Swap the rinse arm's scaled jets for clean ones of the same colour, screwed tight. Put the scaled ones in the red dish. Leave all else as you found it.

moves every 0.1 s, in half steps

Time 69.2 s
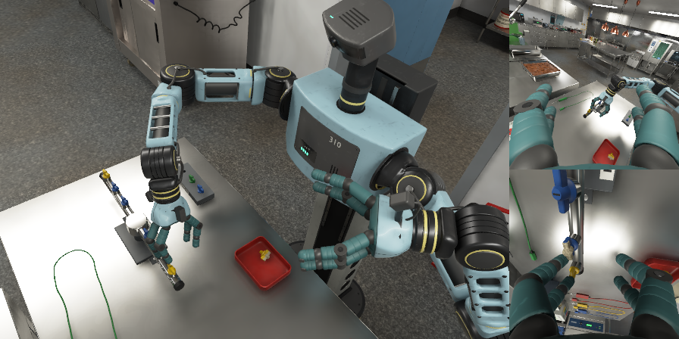C545 R468695373514593466572514568064t519457631i519538631m481538631r481462631e459645468 L530613333405519525520476595112t519566631i519434631m481434631r481566631e620668322

R519500518500510500500t499504500e499490515
R513500522500510500500t500505500
R504498525500512500500t500506500
R493498525501512498500t501507500
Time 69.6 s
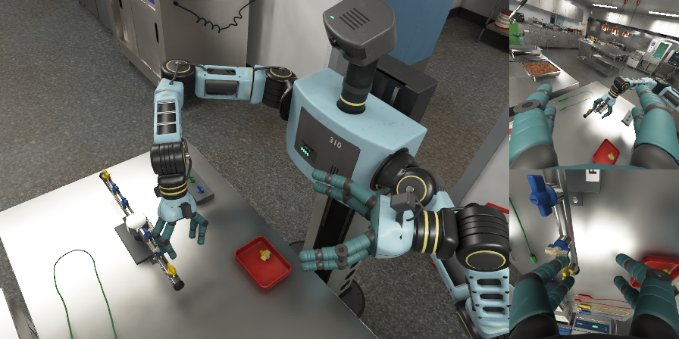C545 R470695376512593465576514563062t518460631i519538631m481538631r481462631e459643472 L531613333405519525520476595112t519566631i519434631m481434631r481566631e620668322

R483500522501512498500
R476500519500510500500t501505500
R472500511500512500500
R471500504500512500500t501500501
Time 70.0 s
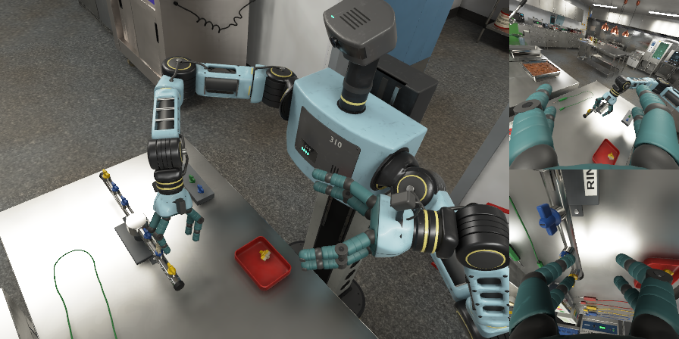C545 R466694378509593464581514558054t518467631i519538631m481538631r481462631e459643475 L531612333405519525520476595112t519566631i519434631m481434631r481566631e620668322

R475500493500512500500t501497501
R478500485500510500500
R484500479500510500500t500494500
R492498476500512500500t500493500
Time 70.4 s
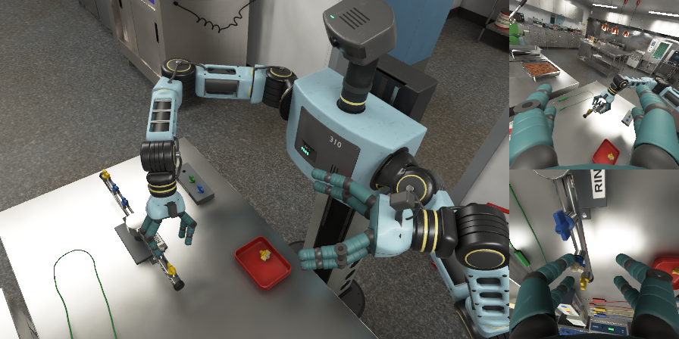C545 R462695376507593464584514552056t519466631i519538631m481538631r481462631e459643473 L530612333405519525520476595112t519566631i519434631m481434631r481566631e620668322

R503498474500512500500t500493500
R512498473500510500500
R520498475500510500500t499496500
R525498479499510502500
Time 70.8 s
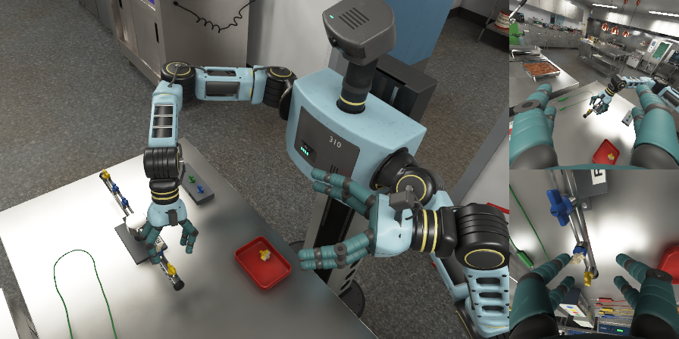C545 R464695371505593464588513546062t519459631i519538631m481538631r481462631e459643468 L530612333405519525520476595112t519566631i519434631m481434631r481566631e620668322

R526498486497510501500
R528498493498510499500t499501499
R527498502498510499500t499503499
R526498510500510500500
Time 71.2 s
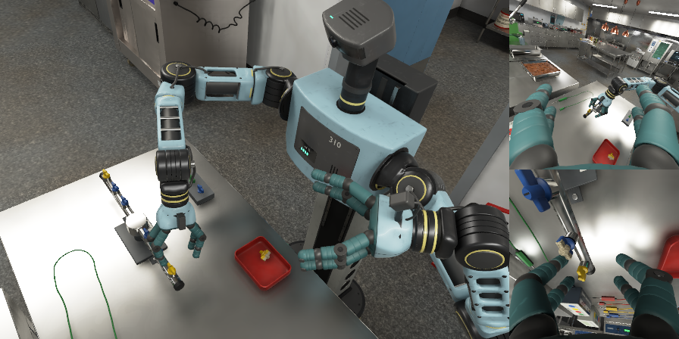C545 R469694369502593463591514540064t518457631i519538631m481538631r481462631e460642466 L530613333405519525520476595112t519566631i519434631m481434631r481566631e620668322

R517498517500510500500t500505500
R511498523500510500500t500506500
R501500526500512500500
R494500528500512500500t501506500
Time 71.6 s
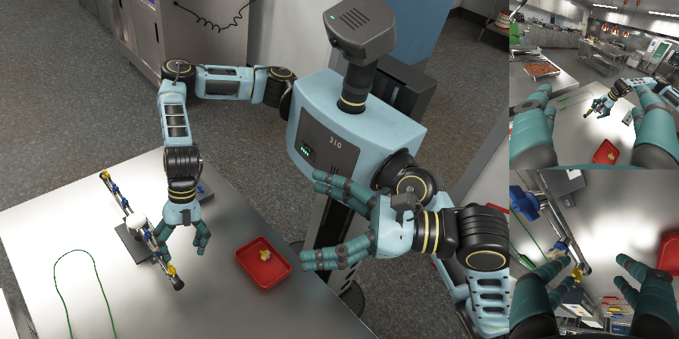C545 R471694372499593463593514534060t517461631i519538631m481538631r481462631e459641468 L531613333405519525520476595112t519566631i519434631m481434631r481566631e620668322

R485500524501512498500t501505500
R478500519501512498500
R470500512500512500500t501500501
R471500504500512500500
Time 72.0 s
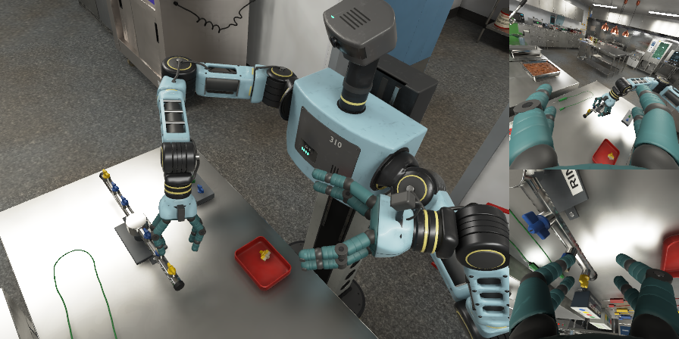C545 R467694375497593463595514527055t518467631i519538631m481538631r481462631e459641471 L531612333405519525520476595112t519566631i519434631m481434631r481566631e620668322

R474500495500510500500t501497501
R478498485500510500500t501495500
R484498479500512500500t501493500
R491498473500512500500t500493500
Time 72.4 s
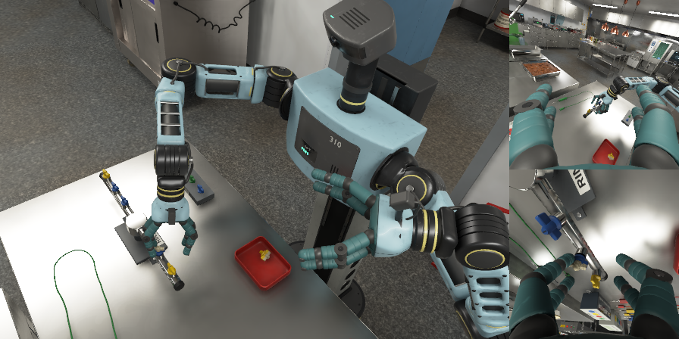C545 R463694372495593464597513520057t520464631i519538631m481538631r481462631e459641469 L530612333405519525520476595112t519566631i519434631m481434631r481566631e620668322

R502500471499510502500t499494500
R508496473499510502500t499495500
R509482482
R507470494t499499500e505482487
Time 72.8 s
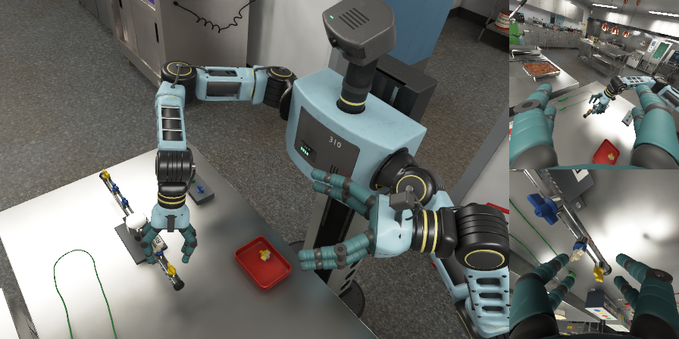C545 R463693367492593464598514514064t519458631i519538631m481538631r481462631e460640464 L530613333405519525520476595112t519566631i519434631m481434631r481566631e620668322

R504474501t499502500
Rt500503500
Rt500503500
R499498502
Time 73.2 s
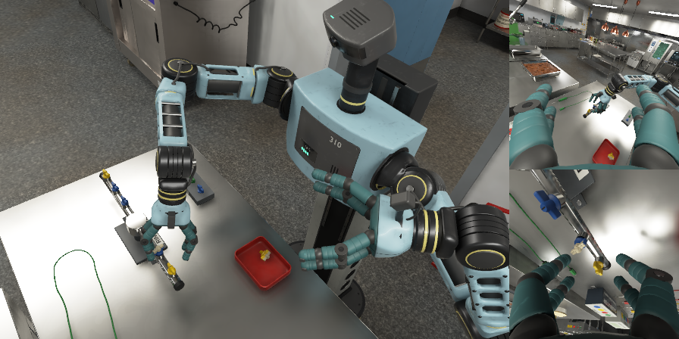C545 R464690367492593464598514514061t519461631i519538631m481538631r481462631e461638464 L531612333405519525520476595112t519566631i519434631m481434631r481566631e620668322

hold
R499498502501504498500t500505500i500495500m500495500r500505500
R489498507500530494500
R479498511502558488500t500505500i500495500m500495500r500505500
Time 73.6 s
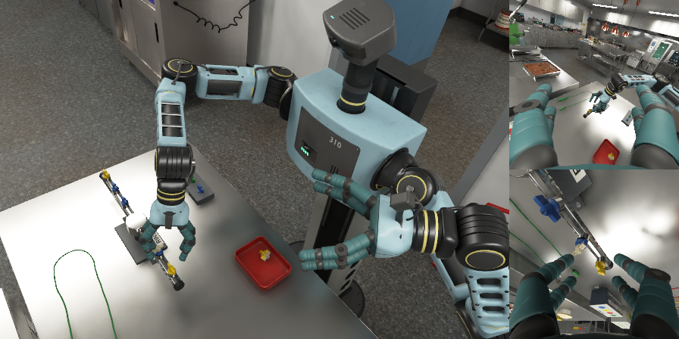C545 R462690368491593465599511504053t519465631i519534631m481534631r481466631e461638463 L531612333405519525520476595112t519566631i519434631m481434631r481566631e620668322

R472500513502578484500t500505500i500495500m500495500r500505500
R471500515502586484500t500505500i500495500m500495500r500505500
R471506515499586485500t500505500i500495500m500495500r500505500
R475510514498576489500t500505500i500495500m500495500r500505500
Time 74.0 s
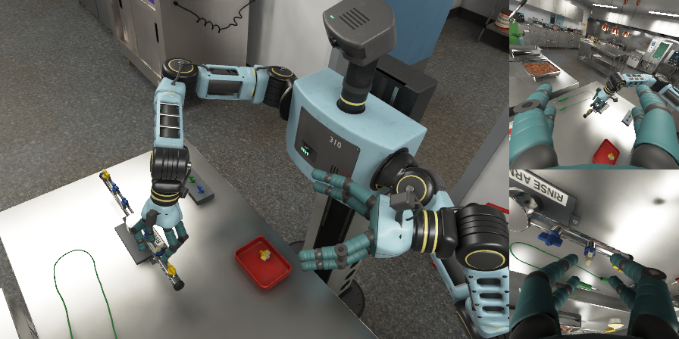C545 R457691370484595473588501453042t519471631i519529631m481529631r481471631e461637462 L531613333405519525520476595112t519566631i519434631m481434631r481566631e620668322

R483516511498552493500t500505500i500495500m500495500r500505500
R493518508t500505500i500495500m500495500r500505500
R498512506500508500500t500505500i500495500m500495500r500505500
Rt500505500i500495500m500495500r500505500
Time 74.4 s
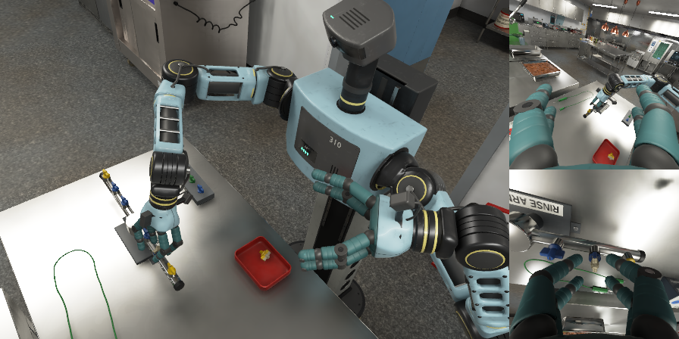C545 R455694371481595476579500438030t519477631i519523631m481523631r481476631e461638461 L530612333405519525520476595112t519566631i519434631m481434631r481566631e620668322

R501500503t500505500i500495500m500495500r500505500
Rt500505500i500495500m500495500r500505500
Rt500505500i500495500m500495500r500505500
Rt500505500i500495500m500495500r500505500
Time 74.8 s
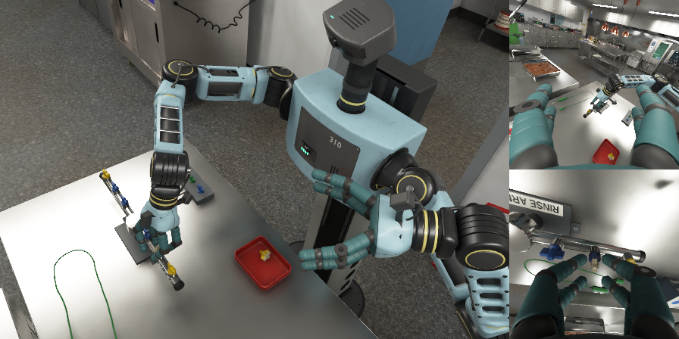C545 R455694371481595476579500438018t519484631i519518631m481518631r481482631e461638461 L531612333405519525520476595112t519566631i519434631m481434631r481566631e620668322

Rt500505500i500495500m500495500r500505500
Rt500505500i500495500m500495500r500505500
Rt500505500i500495500m500495500r500505500
Rt500505500i500495500m500495500r500505500
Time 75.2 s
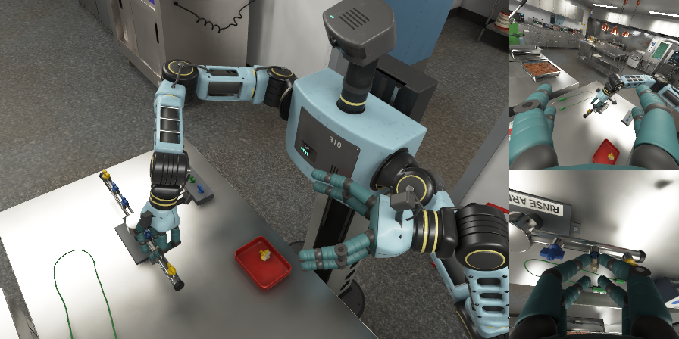C545 R455694371481595475579500438006t519490631i519512631m481512631r481488631e461638461 L531612333405519525520476595112t519566631i519434631m481434631r481566631e620668322

Rt500505500i500495500m500495500r500505500
Ri500495500m500495500r500505500
Rt500500499i500501500m500495500r500505500
R501500503500494500500t500502499i500498499m500499500r500501500
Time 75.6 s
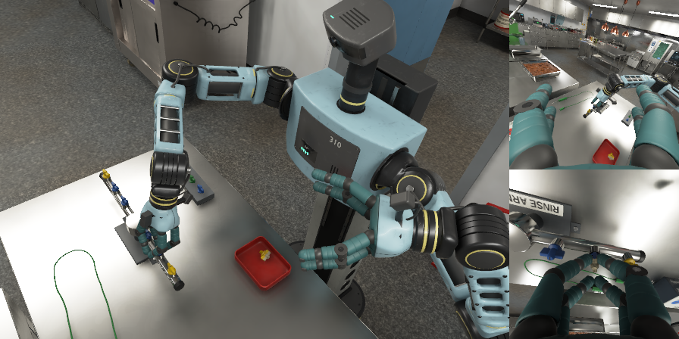C545 R455694371481595475579500439003t519491632i519511632m481507631r481493631e461638461 L531612333405519525520476595112t519566631i519434631m481434631r481566631e620668322

R501500503500458500500t500507497i500490496m500493497r500507497e497502508
R502498501500418500500t500512495i500483492m500486492r500514492
R501498503500392500500t500514493i500479489m500482490r500518490
R501498503498384499500t500513494
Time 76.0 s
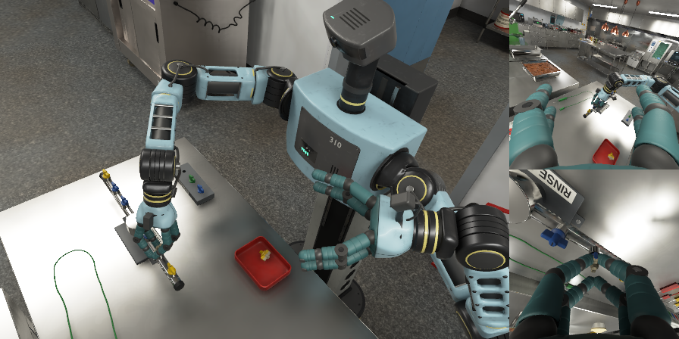C545 R456694371496595470599500485000t519494631i519510631m481505630r481495630e460640464 L531612333405519525520476595112t519566631i519434631m481434631r481566631e620668322

R503498503498384499500m500484491r500516491
R502498505498382499500
R502498505499382502500
R502498505499382502500
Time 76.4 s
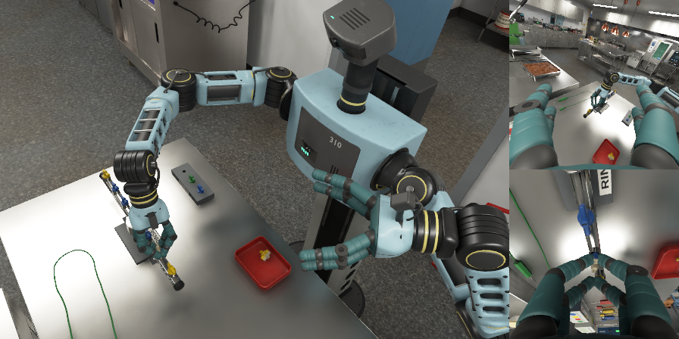C545 R457694371517595475583500556000t519494631i519510631m481505630r481495630e460644461 L531612333405519525520476595112t519566631i519434631m481434631r481566631e620668322

R502496507500382500500
R500496506500388500500
R500494504498422499500
R500488504
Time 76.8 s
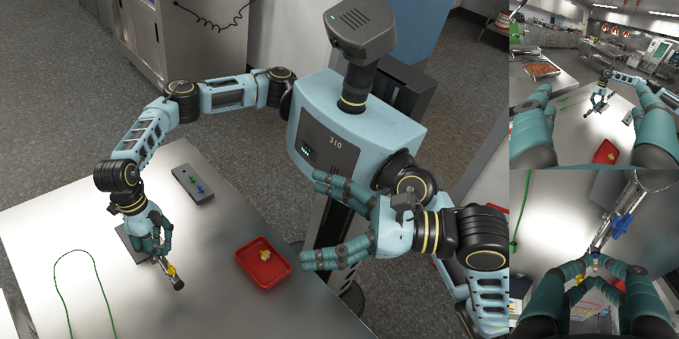C545 R457693371530595489536500593000t518494631i519510631m481505630r481495630e464646451 L531613333405519525520476595112t519566631i519434631m481434631r481566631e620668322

R500482504
R500474504
R501458503
R501440503
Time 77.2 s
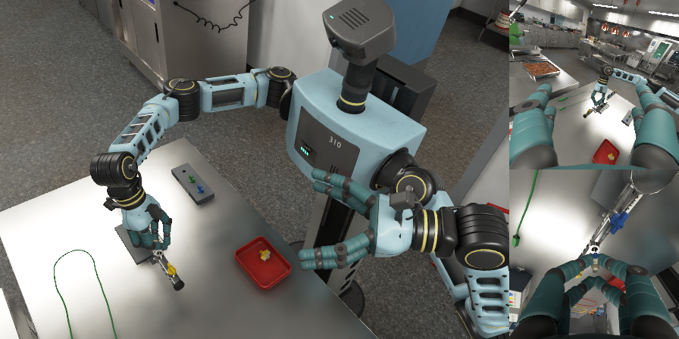C545 R457687372530595489535500594000t518494631i519510631m481505630r481495630e464644451 L530612333405519525520476595112t519566631i519434631m481434631r481566631e620668322

R501432503
R503434503
R503456503
R500478504
